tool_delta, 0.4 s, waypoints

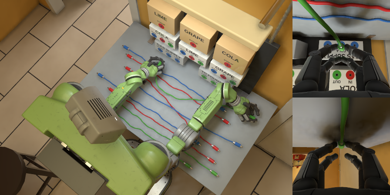R 433 1543 470, 68 64 -35, 46 0 89, 18, tips 18 -17 147, 18 18 147, -18 17 147, -18 -17 147. L -55 1460 772, 50 56 66, -80 0 60, 12, tips 19 14 146, 18 -14 146, -18 -5 143, -18 5 143. Base. Camera 1571, -8 93 36, 100 9 0

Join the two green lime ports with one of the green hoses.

R501499501500500500482t500526487i500464480m500465480r500535480 L500500500500500500488t500485493i500521491m500513494r500487494 B500500500
